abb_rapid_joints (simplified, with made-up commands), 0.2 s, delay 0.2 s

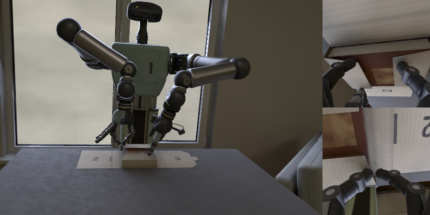R joints 111 10 -120 114 -61 8 -89, 424 -38 879, 1 -5 -100, 18 -98 6, 3, tips 0 -14 143, 23 98 133, 0 7 143, -23 98 133. L joints 93 43 -104 113 -60 8 -23, 461 98 878, -7 -35 -93, 100 -8 -4, 63, tips 0 42 145, 23 -100 132, 0 -39 146, -23 -102 129. Torso joints 705. Base. Camera 1494 110 1255, -98 1 -19, 0 100 7
T_ROB_R: MoveAbsJ [111.1,10.0,-119.8,114.5,-61.4,8.5,-89.2], v10, fine, tool0;
T_ROB_R: g_MoveTo 2.7;
T_ROB_R: Set_thumb [0.0,-13.8,142.8];
T_ROB_R: Set_index [23.0,98.3,132.9];
T_ROB_R: Set_middle [0.0,6.6,142.6];
T_ROB_R: Set_ring [-23.0,98.3,132.9];
T_ROB_L: MoveAbsJ [93.4,42.9,-103.8,113.1,-60.4,8.5,-23.4], v10, fine, tool0;
T_ROB_L: g_MoveTo 63.3;
T_ROB_L: Set_thumb [0.0,41.6,145.3];
T_ROB_L: Set_index [23.0,-99.7,131.8];
T_ROB_L: Set_middle [0.0,-39.4,146.5];
T_ROB_L: Set_ring [-23.0,-102.4,129.2];
Set_torso [705.4];
Set_base [0.0,0.0,0.0];

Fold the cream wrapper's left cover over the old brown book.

T_ROB_R: MoveAbsJ [111.7,13.9,-119.7,116.0,-62.3,8.7,-84.1], v150, fine, tool0;
T_ROB_R: g_MoveTo 0.0;
T_ROB_R: Set_thumb [0.0,1.0,136.7];
T_ROB_R: Set_index [23.0,85.2,142.0];
T_ROB_R: Set_middle [0.0,-11.6,133.2];
T_ROB_R: Set_ring [-23.0,85.2,142.0];
T_ROB_L: MoveAbsJ [87.0,52.0,-101.3,121.7,-50.3,-3.1,-13.5], v200, fine, tool0;
T_ROB_L: g_MoveTo 63.0;
T_ROB_L: Set_thumb [0.0,41.0,145.4];
T_ROB_L: Set_index [23.0,-103.0,128.6];
T_ROB_L: Set_middle [0.0,-40.5,146.4];
T_ROB_L: Set_ring [-23.0,-102.9,129.6];
